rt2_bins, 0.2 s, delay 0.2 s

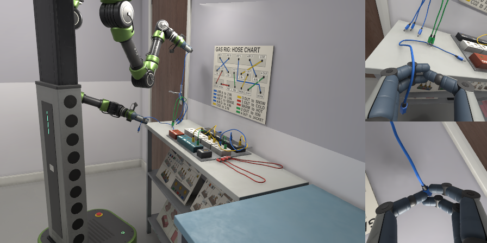R 659 -174 1337, 90 -4 -44, 22 90 37, 0, tips 0 -6 129, 12 13 132, -12 -1 128. L 414 -53 890, 77 -49 -41, -46 -87 19, 0, tips 0 3 129, 12 -2 131, -12 -3 130. Base. Camera -721 -1387 1334, 72 65 -24, 68 -73 3

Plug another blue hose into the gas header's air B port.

0 128 128 128 128 128 128 254 128 128 128 128 128 128 128 128 128 128 128 128 128 128 128 255 128 128 128 128 128 128 128 128 128 128 128 128
